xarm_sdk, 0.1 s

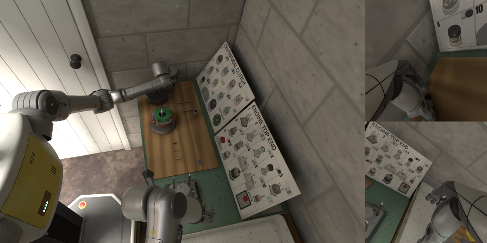R 553 -96 311, 0 0 -100, 100 0 0, 104, tips 9 -10 133, 25 112 135, 7 113 135, -11 113 131. L 548 733 17, 1 1 -100, -53 -85 -1, 12, tips 17 -31 122, 18 -71 124, 7 -48 80, -11 -44 71. Base. Camera 511 -262 1041, 6 57 -82, 100 -7 2
right.set_servo_cartesian([553.4, -96.3, 310.6, -179.9, 0.1, 90.0])
right.set_gripper_position(850)
right.move_thumb(8.8, -10.0, 133.1)
right.move_index(24.9, 112.2, 134.9)
right.move_middle(6.5, 112.7, 135.3)
right.move_ring(-11.4, 113.1, 131.3)
left.set_servo_cartesian([547.9, 733.2, 16.8, -179.2, 0.0, -31.8])
left.set_gripper_position(96)
left.move_thumb(16.5, -31.2, 121.9)
left.move_index(17.8, -70.6, 123.7)
left.move_middle(6.6, -47.5, 80.2)
left.move_ring(-11.0, -43.7, 71.3)
base.move(0.0, 0.0, 0.0)

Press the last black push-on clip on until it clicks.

right.set_servo_cartesian([553.5, -96.2, 310.5, -179.9, 0.1, 90.0])
left.set_servo_cartesian([547.7, 733.2, 16.1, -179.2, 0.0, -31.8])
left.set_gripper_position(91)
left.move_thumb(16.6, -32.5, 121.9)
left.move_index(17.6, -69.1, 123.6)
left.move_middle(6.5, -47.6, 80.3)
left.move_ring(-11.0, -43.8, 70.5)
